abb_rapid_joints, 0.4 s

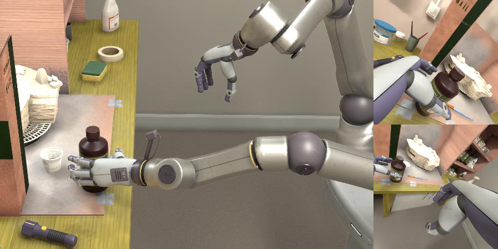R joints -41 26 89 -52 86 103, 497 -123 258, -1 0 -100, 61 -79 0, 62, tips 16 12 136, 26 91 138, 5 91 138, -15 91 134. L joints -16 70 58 -59 -17 111, 806 -103 105, 21 -92 -33, -97 -22 1, 106, tips 17 11 136, 28 -111 138, 5 -115 138, -18 -115 134. Camera 921 1193 1021, -22 -82 -53, -97 23 4
T_ROB_R: MoveAbsJ [-40.6,25.6,89.3,-51.8,86.1,102.8], vmax, fine, tool0;
T_ROB_R: g_MoveTo 62.1;
T_ROB_R: Set_thumb [16.2,12.3,136.4];
T_ROB_R: Set_index [26.1,90.6,137.5];
T_ROB_R: Set_middle [5.5,91.4,138.0];
T_ROB_R: Set_ring [-15.4,90.9,134.1];
T_ROB_L: MoveAbsJ [-15.8,69.6,57.6,-58.9,-16.8,111.1], vmax, fine, tool0;
T_ROB_L: g_MoveTo 105.6;
T_ROB_L: Set_thumb [16.7,11.5,135.9];
T_ROB_L: Set_index [28.0,-111.4,138.1];
T_ROB_L: Set_middle [5.5,-115.1,138.0];
T_ROB_L: Set_ring [-17.6,-115.4,133.7];

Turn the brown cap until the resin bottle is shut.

T_ROB_R: g_MoveTo 62.3;
T_ROB_R: Set_thumb [16.4,12.2,136.4];
T_ROB_R: Set_index [26.5,90.7,137.5];
T_ROB_R: Set_middle [5.5,92.1,137.7];
T_ROB_R: Set_ring [-15.1,90.4,134.2];
T_ROB_L: MoveAbsJ [-11.9,62.9,67.5,-58.3,-21.0,107.8], vmax, fine, tool0;
T_ROB_L: Set_thumb [16.8,11.6,135.9];
T_ROB_L: Set_index [27.8,-113.3,138.2];
T_ROB_L: Set_middle [5.5,-115.8,137.9];
T_ROB_L: Set_ring [-17.6,-114.6,133.7];
